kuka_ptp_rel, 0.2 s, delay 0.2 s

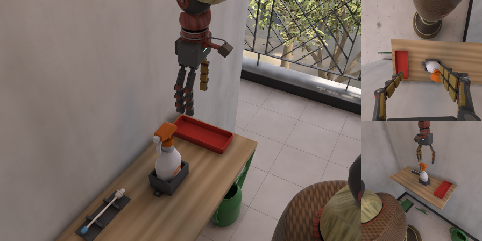R joints 31 -5 26 100 0 59 -16, 441 -248 1150, 0 0 -100, 27 96 0, 103. Torso joints 259. Base. Camera 316 489 1715, 17 -74 -65, -98 -20 -2

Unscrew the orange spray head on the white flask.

PTP_REL {A1 -0.45, A2 0.18, A3 0.01, A4 -0.20, A5 0.56, A6 -0.26, A7 7.87}
GRIP(54.9)
